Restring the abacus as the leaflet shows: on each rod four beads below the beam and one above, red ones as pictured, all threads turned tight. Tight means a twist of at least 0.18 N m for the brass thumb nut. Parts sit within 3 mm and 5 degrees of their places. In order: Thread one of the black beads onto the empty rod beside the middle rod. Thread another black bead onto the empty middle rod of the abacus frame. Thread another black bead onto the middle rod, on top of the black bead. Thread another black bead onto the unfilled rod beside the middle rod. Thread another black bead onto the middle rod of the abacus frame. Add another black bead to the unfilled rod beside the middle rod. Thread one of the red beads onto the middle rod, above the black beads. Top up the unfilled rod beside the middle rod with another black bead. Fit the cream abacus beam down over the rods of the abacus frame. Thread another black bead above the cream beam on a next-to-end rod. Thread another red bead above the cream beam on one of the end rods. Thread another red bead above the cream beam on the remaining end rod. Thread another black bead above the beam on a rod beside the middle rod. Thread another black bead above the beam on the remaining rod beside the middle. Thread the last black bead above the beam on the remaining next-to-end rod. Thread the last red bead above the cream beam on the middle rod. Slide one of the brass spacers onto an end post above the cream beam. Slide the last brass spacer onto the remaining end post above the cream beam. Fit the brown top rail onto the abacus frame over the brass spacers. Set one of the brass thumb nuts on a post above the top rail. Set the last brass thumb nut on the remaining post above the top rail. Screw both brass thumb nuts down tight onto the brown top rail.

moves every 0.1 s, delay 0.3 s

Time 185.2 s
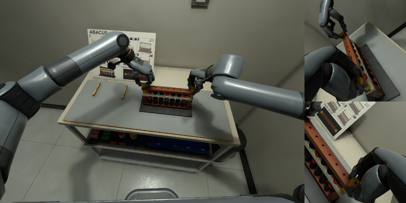C552 R549616358500600500482500598017t517530623i525562624m506564625r486542557e622558272 L491615365500600501401500516016t518469623i525437624m506436624r487458557e412568301

R501499501500541500500 L500499501500542501500
R501499501500541499500e472517528 L501499501500542501500
R501499501500534499500 L501499501500534501500t498488496r500499499
R501499500500522499500 L501498501500522501500
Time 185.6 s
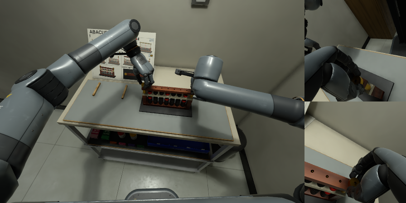C552 R549615358499600500543500590017t517530623i525562624m506564625r486542557e615568281 L491615366501600500429500571016t518469623i525437624m506436624r487458557e430565309

R501499500500511500500 L501498500500512501500
Rt501511497i500495499m500494498r500501499
Rt501510498m500495498
Rt501512497m500494498
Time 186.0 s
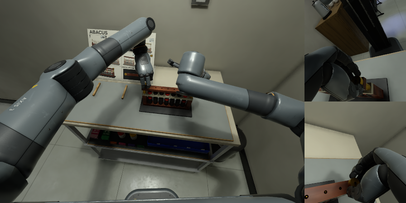C552 R549616359500600500577500563017t517529623i525561624m506563624r486542557e605574290 L491615366501600500465501594016t517469623i525437624m506435624r486457556e449560312

Lt499489497i500506499
Rt501505499i500498499m500497499 L501498500500499501500t500495499i500503500m500503499
R501499499500498500500t501500500i500501500m500501500 L501498500500498501500t500501500i500499500m500499500
R500498499500493500500t500499500 L501497500500493500500t500501500
R500497499500486500500t500499500i500502500m500502500 L501496500500486500500t500502500i500498500m500499500
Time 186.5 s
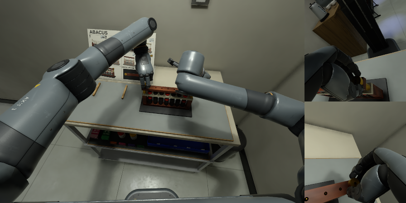C552 R549615359500600500578500563017t516529623i525562625m506563625r486543556e604575291 L491615366500600500467500594017t517469623i525437624m506435624r486457556e451559312

R500497499500474500500t499498500i500502500m500502500 L500497499500474500500t500502500i500498500m500498500e463507498
R500498499500462500500t500497500i500504500m500504500 L500499499501462500500t500503500i500498500m500497500
R500499498500455499500t500497499e529477471 L499500499500455500500t500502500m500498500
R499500498500453500500i500503500m500503500r500500501 L499499499500453499500i500499499
